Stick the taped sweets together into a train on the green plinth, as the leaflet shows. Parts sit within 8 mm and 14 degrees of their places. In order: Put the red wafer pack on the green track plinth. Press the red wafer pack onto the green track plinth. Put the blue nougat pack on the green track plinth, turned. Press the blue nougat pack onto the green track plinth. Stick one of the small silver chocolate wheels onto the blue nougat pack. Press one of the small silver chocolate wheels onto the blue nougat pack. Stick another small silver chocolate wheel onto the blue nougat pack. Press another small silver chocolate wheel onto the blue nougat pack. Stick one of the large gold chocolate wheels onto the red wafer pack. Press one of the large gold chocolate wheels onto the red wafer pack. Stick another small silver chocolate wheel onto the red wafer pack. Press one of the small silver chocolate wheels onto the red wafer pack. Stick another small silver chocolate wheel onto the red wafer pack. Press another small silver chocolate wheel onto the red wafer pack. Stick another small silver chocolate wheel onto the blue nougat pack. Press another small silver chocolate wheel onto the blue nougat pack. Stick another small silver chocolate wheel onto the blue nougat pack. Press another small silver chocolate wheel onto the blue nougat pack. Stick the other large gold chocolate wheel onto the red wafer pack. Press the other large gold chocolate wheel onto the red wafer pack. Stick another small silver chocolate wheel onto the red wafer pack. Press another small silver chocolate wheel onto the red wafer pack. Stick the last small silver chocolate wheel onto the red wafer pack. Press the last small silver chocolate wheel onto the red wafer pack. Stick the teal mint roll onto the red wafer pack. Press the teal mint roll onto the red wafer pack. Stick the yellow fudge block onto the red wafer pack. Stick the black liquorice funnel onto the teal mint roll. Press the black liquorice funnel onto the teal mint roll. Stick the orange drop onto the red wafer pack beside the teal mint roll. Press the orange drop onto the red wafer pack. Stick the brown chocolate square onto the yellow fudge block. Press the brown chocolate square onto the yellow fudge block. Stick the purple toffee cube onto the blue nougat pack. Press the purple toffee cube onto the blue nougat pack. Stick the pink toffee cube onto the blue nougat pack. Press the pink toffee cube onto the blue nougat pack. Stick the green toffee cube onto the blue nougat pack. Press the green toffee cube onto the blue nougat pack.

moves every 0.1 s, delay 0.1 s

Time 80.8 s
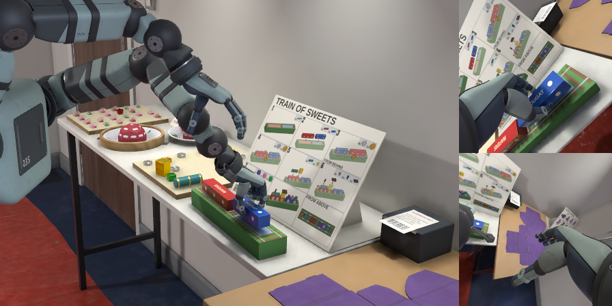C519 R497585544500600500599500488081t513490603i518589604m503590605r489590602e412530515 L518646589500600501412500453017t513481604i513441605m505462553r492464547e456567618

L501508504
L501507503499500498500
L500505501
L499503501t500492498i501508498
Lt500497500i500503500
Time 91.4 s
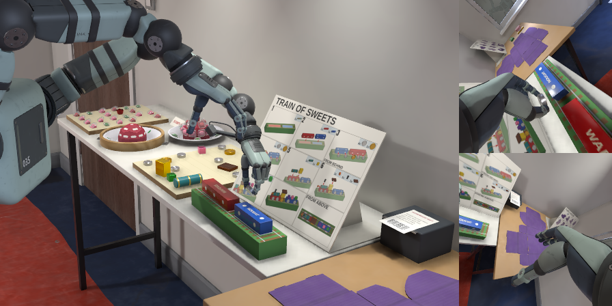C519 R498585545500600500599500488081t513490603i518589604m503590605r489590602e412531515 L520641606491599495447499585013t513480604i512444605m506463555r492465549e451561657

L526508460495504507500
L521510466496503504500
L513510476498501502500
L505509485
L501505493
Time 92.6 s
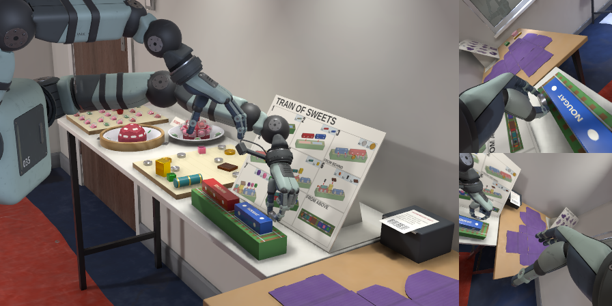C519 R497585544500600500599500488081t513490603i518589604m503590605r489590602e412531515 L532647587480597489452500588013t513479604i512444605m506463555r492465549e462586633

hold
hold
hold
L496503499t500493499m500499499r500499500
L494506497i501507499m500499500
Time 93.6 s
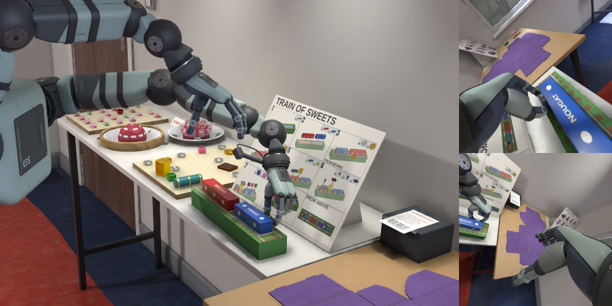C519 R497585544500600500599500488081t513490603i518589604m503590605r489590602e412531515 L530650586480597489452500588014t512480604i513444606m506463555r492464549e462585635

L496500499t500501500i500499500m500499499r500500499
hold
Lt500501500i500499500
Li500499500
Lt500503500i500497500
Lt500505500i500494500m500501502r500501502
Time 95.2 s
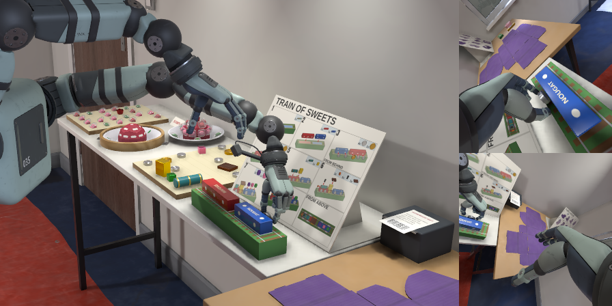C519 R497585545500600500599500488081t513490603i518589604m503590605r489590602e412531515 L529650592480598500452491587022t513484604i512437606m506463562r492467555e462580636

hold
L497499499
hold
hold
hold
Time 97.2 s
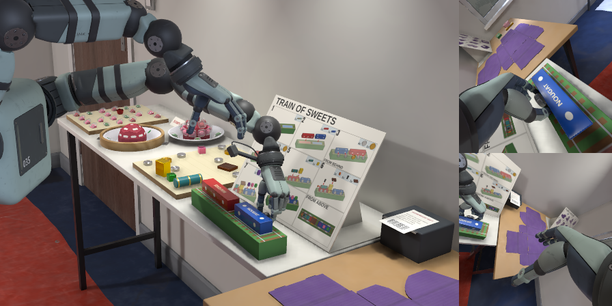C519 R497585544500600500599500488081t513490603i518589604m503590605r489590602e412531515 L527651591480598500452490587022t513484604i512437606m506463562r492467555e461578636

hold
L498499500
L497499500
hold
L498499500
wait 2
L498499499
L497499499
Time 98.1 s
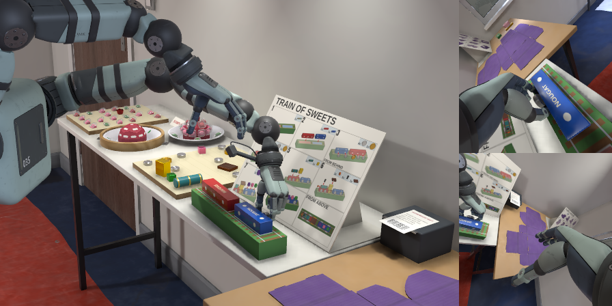C519 R497585544500600500599500488081t513490603i518589604m503590605r489590602e412531515 L526651591480598500452490587022t513484604i512437606m506463562r492467555e461577636

hold
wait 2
L498499500
L497499499
hold
hold
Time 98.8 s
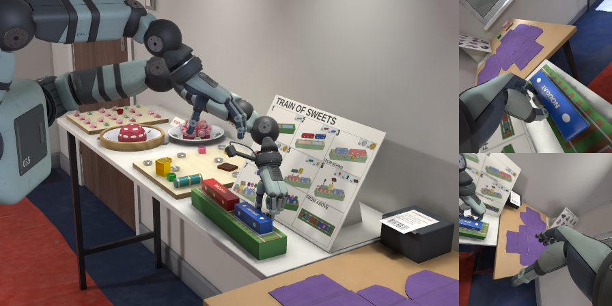C519 R498585545500600500599500488081t513490603i518589604m503590605r489590602e412531515 L526651591480598500452490587022t512484604i512437606m506463562r492467555e461577636

hold
Li501500499
L497499499t502501500
hold
hold
Li500499500
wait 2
L500500501496500500500i500500501
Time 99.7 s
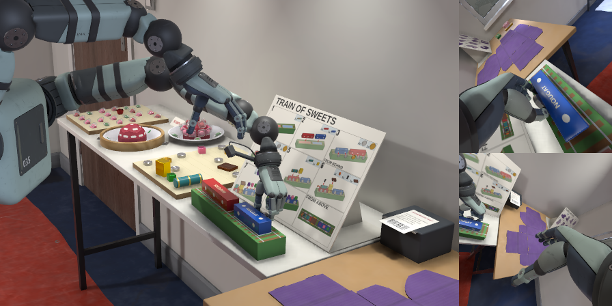C519 R497585545500600500599500488081t513490603i518589604m503590605r489590602e412531515 L525651591480598500452490587022t512485604i513437605m506463562r492467555e461576637

L502500502493499500500t501497500i500502500
L503500503492499500500t500495500i500504500m500500498r500499498
L502499502493500499500t499500500i500501500m499500501r500500501
L500500501496500499500i500499500r500500501
hold
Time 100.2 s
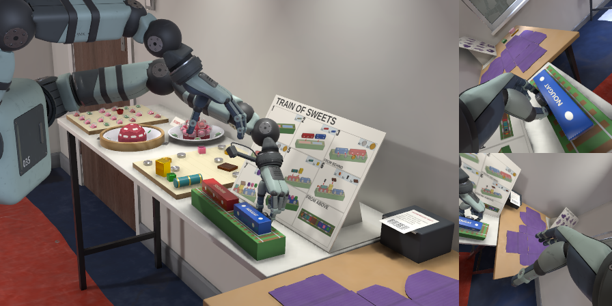C519 R497585545500600500599500488081t513490603i518589604m503590605r489590602e412531515 L527651591480598491452499587018t513482604i513439605m505463561r492466554e461580641

Lt500501500
L499499500t500498500i500501500
Lt500495500i499504500
Li500504500
Lt500495500i500504500
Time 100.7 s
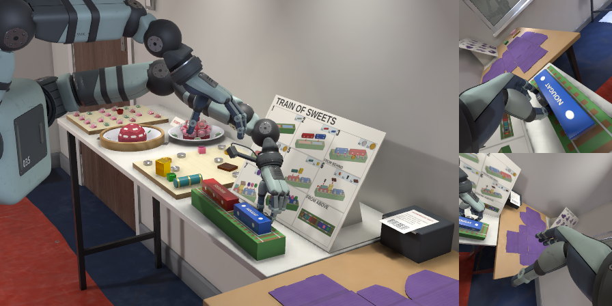C519 R497585545500600500599500488081t513490603i518589604m503590605r489590602e412531515 L527651591481598489451500587018t512482604i513439605m505463563r492466555e461580641

Lt500496500i500504500
Lt500496500i500504500
Lt500498500i500502500
Lt501494498i501506498m500500497r500500498
Li501507498
Lt501492498i501508498r500500497
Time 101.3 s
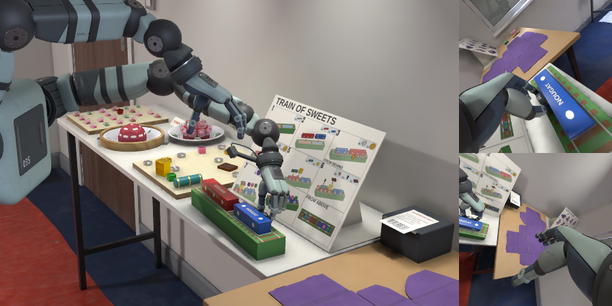C519 R497585545500600500599500488081t513490603i518589604m503590605r489590602e412531515 L527651591481598489451500587013t513478604i513442605m505463561r492466555e461580641

Lm501500497
Lr500500498
Lt500493499m500500497r500500498
hold
Lm500500497r500500498
L499498500
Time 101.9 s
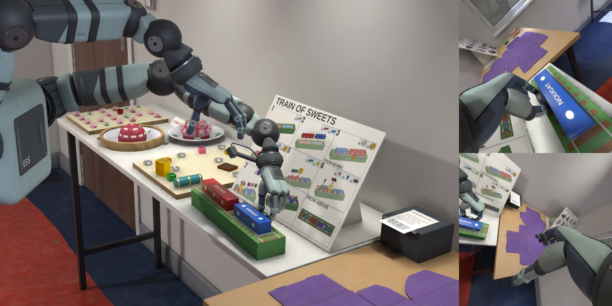C519 R497585545500600500599500488081t513490603i518589604m503590605r489590602e412531515 L527651591481598489451500587013t513478604i513442605m505463557r492466551e461580641

L500496500
L503494495r500499499
L506494491
L507496489
L506497490
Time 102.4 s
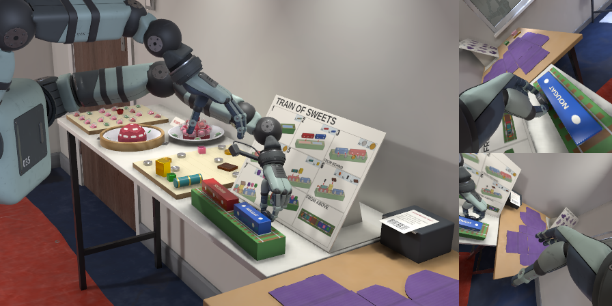C519 R497585545500600500599500488081t513490603i518589604m503590605r489590602e412531515 L529649590481598489451500587013t512478604i513442605m506463555r492466549e462582639

L503497494r500499499
L500498498
hold
hold
L495502497499500500500
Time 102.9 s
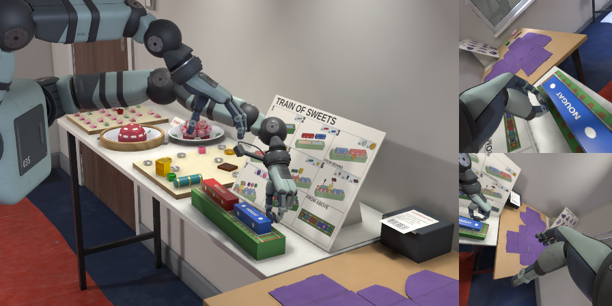C519 R497585545500600500599500488081t513490603i518589604m503590605r489590602e412531515 L531649587481598489451500587013t512478604i513442605m506463555r492464548e462584635

L492504495t501494499i501506499
L493503496i500506499r500500501
L496501498500500500500t500496499i500504499
Lt500499500i500502500r500501500
L497499500t500501500i501500500r500500499
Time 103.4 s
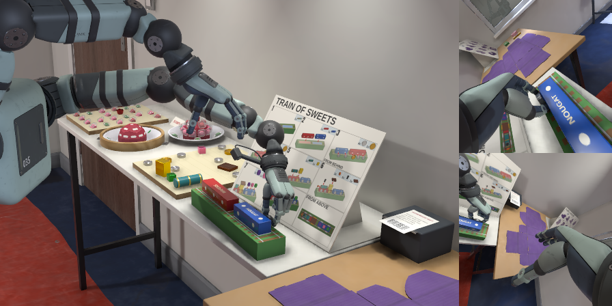C519 R497585544500600500599500488081t513490603i518589604m503590605r489590602e412531515 L529650585481597489451501587013t513478605i513442605m506463555r492464549e462584636

Li501499500
Lt500501500i500499500
Lt500501500i500499500
Lt500503500i500497500
Li500497500
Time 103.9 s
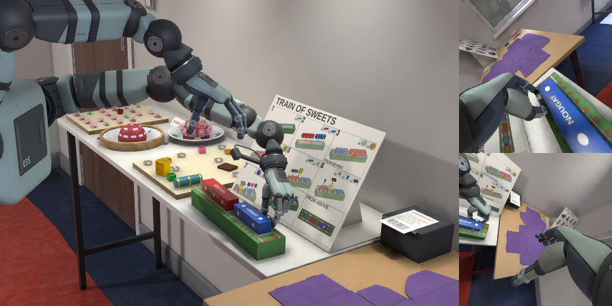C519 R497585544500600500599500488081t513490603i518589604m503590605r489590602e412531515 L529650585480597489451500587016t512480605i513440605m506463555r492464548e462583636

L499499500t500504500m500500503r500501503
L504499502m500500505r500501505
L508499505m500500505r500502505
L505500509503500500500m500500505r500501504
L499500511506500500500r500500503
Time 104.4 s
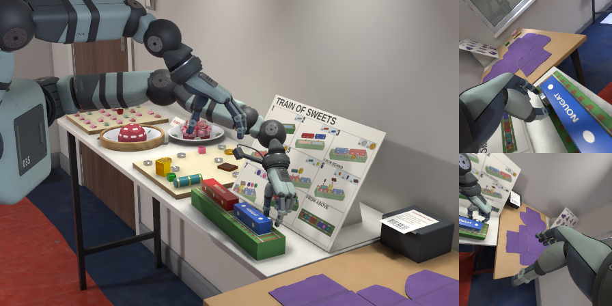C519 R497585544500600500599500488081t513490603i518589604m503590605r489590602e412531515 L531650586480597489451500587021t512484605i513437605m506463559r492466552e462586634

L493498512508500500500r500500502
L490498511508500500500
L489499506
L490500500502500500500
L492500498
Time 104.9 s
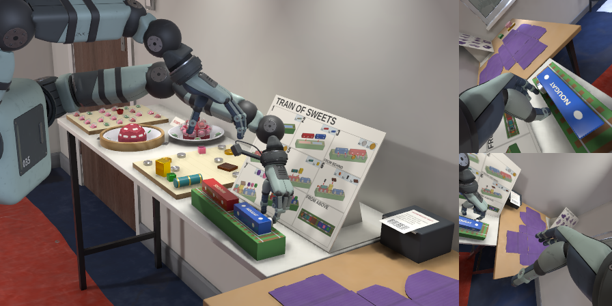C519 R497585544500600500599500488081t513490603i518589604m503590605r489590602e412531515 L529650592480598499451491587021t512484605i513437605m506463562r492466555e462580635

hold
hold
L497499499
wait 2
L501497501
L504495505
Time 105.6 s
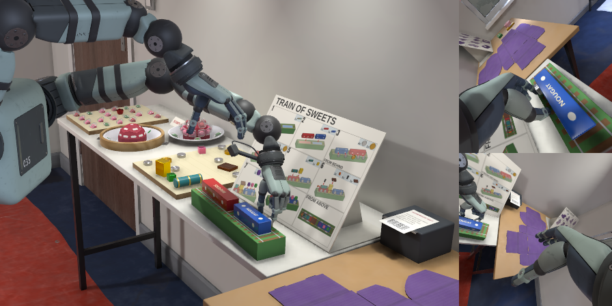C519 R498585545500600500599500488081t513490603i518589604m503590605r489590602e412531515 L527650591480598500451490587022t512484605i512437605m506463562r492466555e461578636

L503493517501501499500
L499491530t500502500i499498500
L492488542502503496500
L485487548503506492500i500498500
L479487551503509489500e482468540
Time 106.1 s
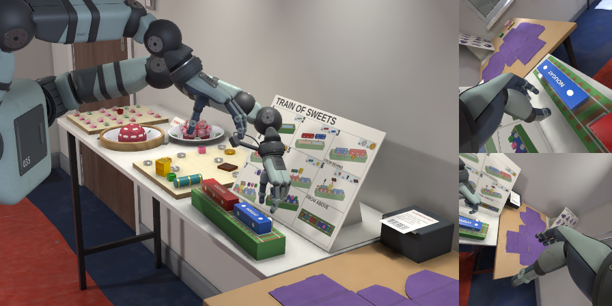C519 R498585544500600500599500488081t513490603i518589604m503590605r489590602e412531515 L528647602482598502453490588023t512485605i512436605m506463562r492466555e460574642

L475488551504510488500e478469540
L473489550504509488500
L473490550504509488500
L473491550503509487500
L475492551503508487500
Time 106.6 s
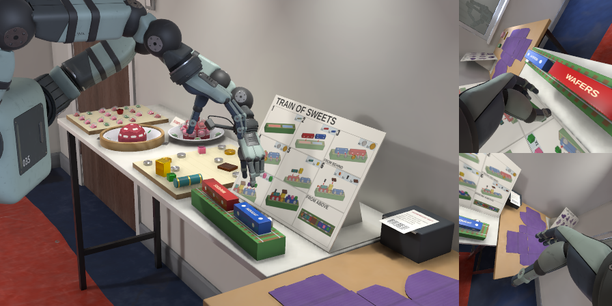C519 R497585545500600500599500488081t513490603i518589604m503590605r489590602e412530515 L516641629504599509466493594024t512486605i513435605m506463562r492466555e447557663

L477495552502508488500
L480497553502507488500
L485500554502507488500
L490502555502506487500
L496506556501506487500
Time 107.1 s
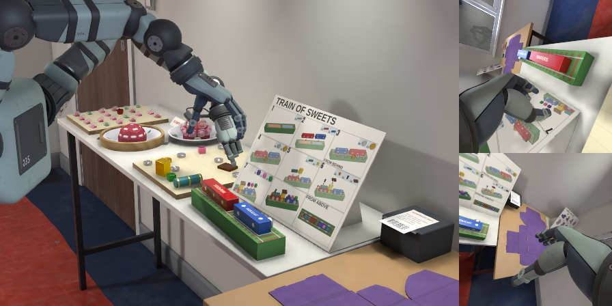C519 R497585545500600500599500488081t513490603i518589604m503590605r489590602e412530515 L506639656528595511478496597024t512486605i513435605m506463562r492466555e431552679

L501508555501505487500
L507511553501505488500
L512513550501505488500
L518516548500505488500
L523517543500504488500
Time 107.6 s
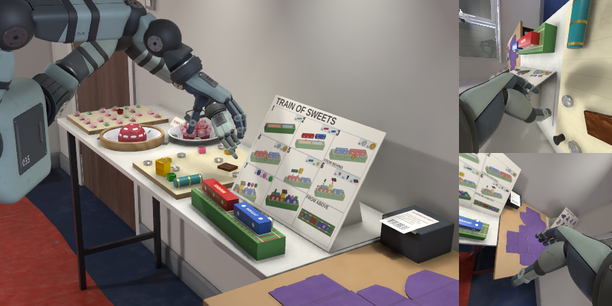C519 R497585545500600500599500488081t513490603i518589604m503590605r489590602e412531515 L508645684550586508486498599024t512486605i513435605m506463562r492466555e426564691

L524515533500503491500e512552508
L523511523500501494500e514546501
L520509517500500496500e516541496
L517507510e517534491
L512505506500500499500
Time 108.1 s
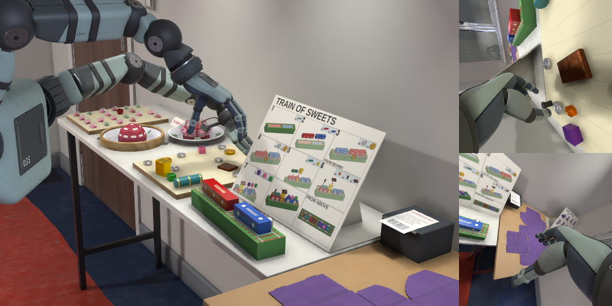C519 R498585545500600500599500488081t513490603i518589604m503590605r489590602e412531515 L521652702562578506491500600024t512486605i513435605m506463562r492466555e432588694

L506502502
L501501500
hold
hold
hold
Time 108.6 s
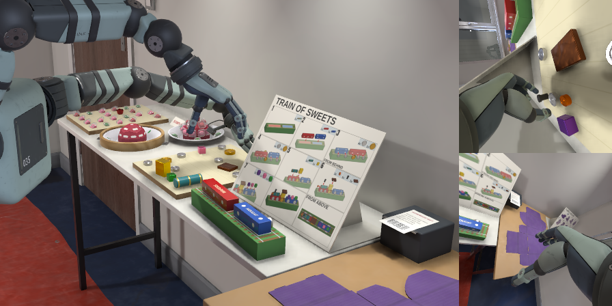C519 R497585545500600500599500488081t513490603i518589604m503590605r489590602e412531515 L524654704562578506491500600024t512486605i513435605m506463562r492466555e436595691

hold
hold
L499498498
L499497497
L498497497
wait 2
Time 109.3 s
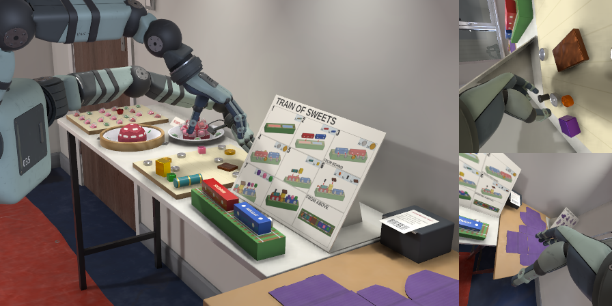C519 R497585545500600500599500488081t513490603i518589604m503590605r489590602e412531515 L525653704562578506491500600024t512486605i513435605m506463562r492466555e436594691

hold
L500503501500500499500
L500509504t501497500i500501500
L499514503499500500500t501494500i500505500
L498514501t500494500
L498510499t500495500i500505500
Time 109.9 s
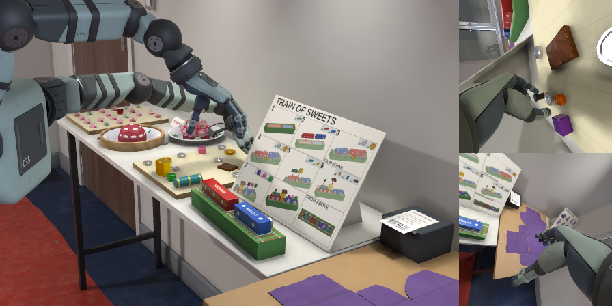C519 R497585545500600500599500488081t513490603i518589604m503590605r489590602e412531515 L525657705563578506491500600022t513484605i513436605m506463562r492466555e438600690

L498505498t500495500i500505500
Lt500495500i500505500
Lt500498500i500502500
Lt501496499i501504499
Lm500500498r500500498
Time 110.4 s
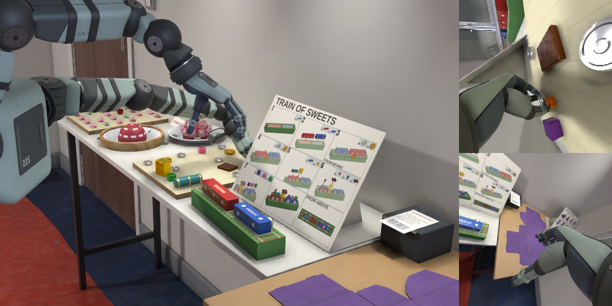C519 R497585545500600500599500488081t513490603i518589604m503590605r489590602e412531515 L525660705563578506491500600014t512479605i513441606m506463562r492466555e438603688

Lt501494499i500506499m500500497
L498497498i500505499r500500497
L493489494501500500500m500500497
L486481489
L480477485500499503500
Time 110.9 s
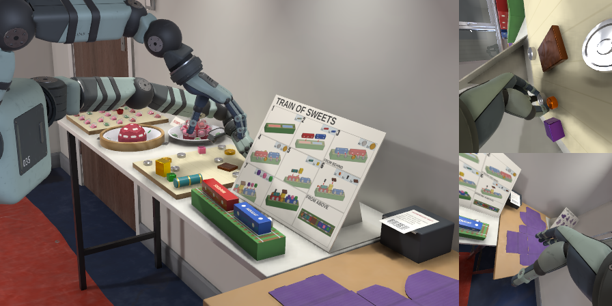C519 R498585545500600500599500488081t513490603i518589604m503590605r489590602e412531515 L525659705563578506491500600013t513478605i513442605m506463559r492466552e437600690

L480479482500498506500r500499499e483456510
L481479479500498508500e484460505
L479477470499497511500e487459500
L477475463499496516500t501494498i501506499e492457493
L478475458499495518500t501493498i501507499m500500499r500500499
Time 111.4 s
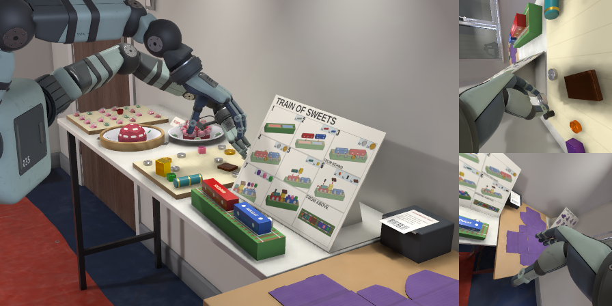C519 R497585545500600500599500488081t513490603i518589604m503590605r489590602e412531515 L515649694553584507487500599013t513478605i513442605m506463557r492465551e428577695

L479477454498495519500t500492498m500500498r500499498
L485482451497495519500i501508498
L491486449497495519500m500499498r500499498
L499491448497494519500
L505495447496494519500t501493499i501507499
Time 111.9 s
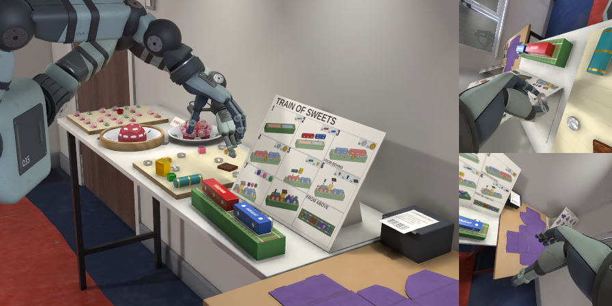C519 R497585545500600500599500488081t513490603i518589604m503590605r489590602e412531515 L506640670522597506479499598013t512478604i513442605m506463555r492464549e429560687

L512499447495494518500t501494499i501506499
L516502448494494517500t500495499i500505499m500501501r500501501
L520504450494493517500
L523506452494493517500m500501502r500501502
L523508453493493516500t501495499
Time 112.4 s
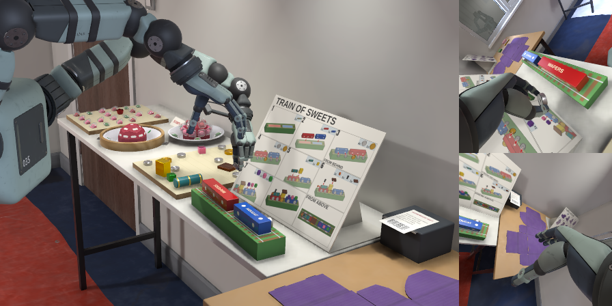C519 R498585545500600500599500488081t513490603i518589604m503590605r489590602e412531515 L512640643489599498468498595013t512478605i512442605m506463555r492465549e445564673

L522509452493493516500
L518509452492492516500
L515509452492492515500
L509510455493493512500
L504510457495495509500
